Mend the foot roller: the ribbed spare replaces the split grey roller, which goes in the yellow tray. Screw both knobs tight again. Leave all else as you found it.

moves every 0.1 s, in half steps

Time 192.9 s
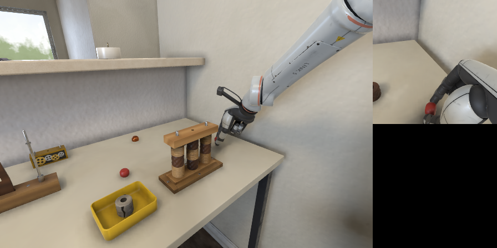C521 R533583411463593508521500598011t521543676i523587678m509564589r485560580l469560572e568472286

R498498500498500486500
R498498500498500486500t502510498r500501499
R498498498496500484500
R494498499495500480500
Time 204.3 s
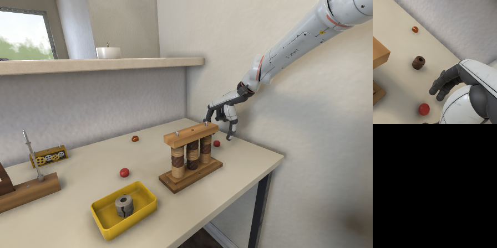C521 R534577411500600500426501568062t521525677i534609679m509606678r486557593l469555584e569475296

R498500498t500503500i500493500m500495500
R498500498t500503500i500496500
Rt500502499i500497499
R500502498t500503499r500500498l501500498
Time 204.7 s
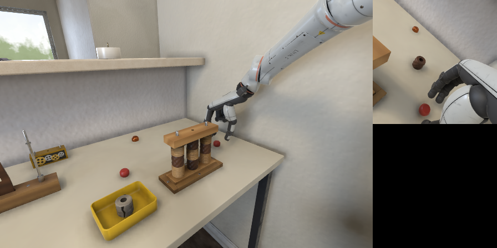C521 R534577411500600500426501568047t521531677i534599678m509600678r486557593l469555584e568475296

Rt500501500i500499500m500499500r500500501l501500500
R498500498t500501500i500501500r500500501
R498500500
hold
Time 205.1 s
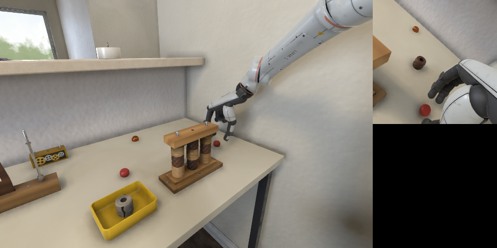C521 R533578411500600500426501568044t521533676i534599678m509599678r486557594l470555584e568475297

R500500498
R500500498
hold
hold
hold
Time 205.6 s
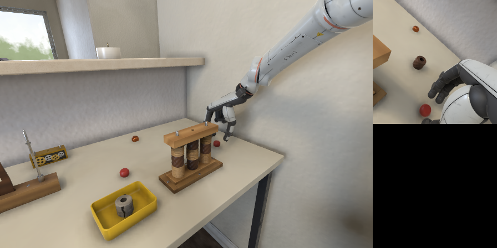C521 R533578411500600500426501568044t521533676i534599678m509599678r486557594l470555584e568475297

R496514502
R493530507
R493538505
R496532501502500502500
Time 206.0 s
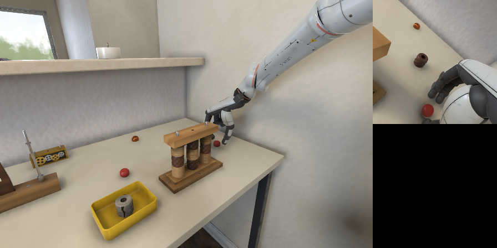C521 R532583412500600499426501568044t521533676i534599678m509599678r486557594l470555584e568477300

R500516498
R502502498
hold
hold
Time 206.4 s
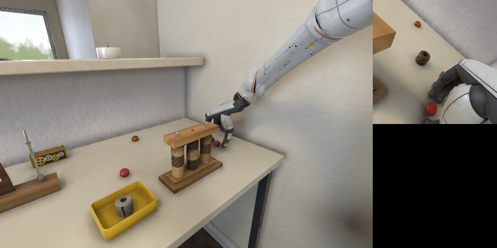C521 R532586412500600500426500568044t521533676i534599678m509599678r486557594l470555585e568477301

Rt500502500i500498500m500497500
Rt500504500i500496500m500495500
Rt500504500m500495500
Rt500504500i500496500m500495500
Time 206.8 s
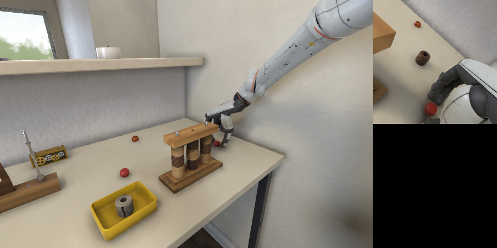C521 R532586412500600500426500568036t522537676i534595678m509594678r486557594l470555585e568477301

Rt500504500i500496500m500495500
Ri500496500m500495500
Rt500503500i500496500m500495500
Rt500504500i500496500m500495500
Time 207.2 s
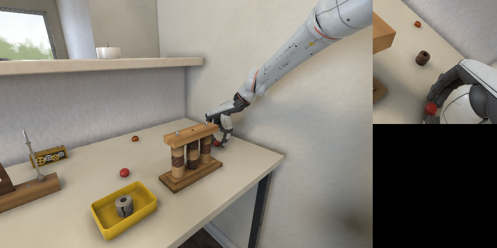C521 R532586412500600500426500568028t522541676i534591678m509588678r486557594l470555585e568477301

Ri500496500m500495500
Rt499499500i500496500m500499500
Ri500496500
Ri500495500
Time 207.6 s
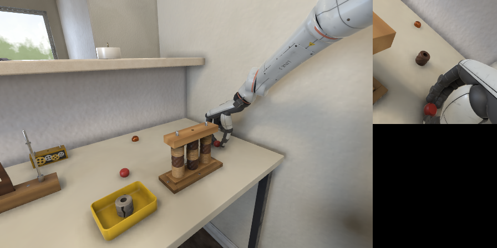C521 R532586412500600500426500568024t521540677i534586678m509586678r486557594l470555585e568477301

Ri500495500
Rt501506499i499499500m500497499r500500499
Rt502512498i499499499m500495498r500500496l500501497
Rt501510498l501500496
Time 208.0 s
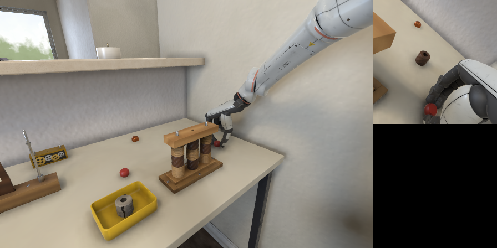C521 R532586412500600500426500568022t521541677i534585678m509585678r486557593l470556584e568477301

R500494498500498500500t501510498i499496498m500495498r500500496l501501496
R500474498500494500500t500511497i499495498m500494497r500500496l501501496
R499448496500488500500i499495498r500501496
R497422490500472500500t501513497r500501496l500501497
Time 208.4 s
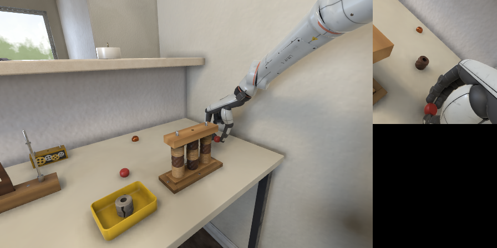C521 R532579411500600500421500562021t521542676i533584677m509585678r486558587l470557578e568477299

R494410483500456500500t501514496i499494498m499493497r500501496l500501497
R487404474498444500500t501516496i499493498m499492497r500501496l500501497
R481406464498438500500t501517495r500501496l500501497
R474412455498432500500r500501497l500501497
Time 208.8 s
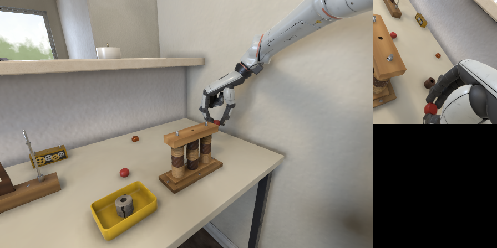C521 R528559405500600502403499523020t521543676i534585678m508585678r486559582l469559574e569477300

R471420447496430499500r499501497
R466424442496430499500
R464428436496428499500m500491497r499502499
R461432432496430499500
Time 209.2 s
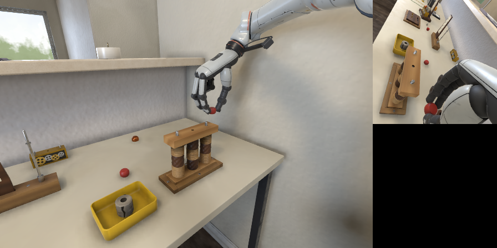C521 R522544394500600502403501476020t522543676i534585678m508585678r485560580l469559573e566479304

R461440432494434499500
R459464433494442499500
R462492436494452499500
R476516457494466499500
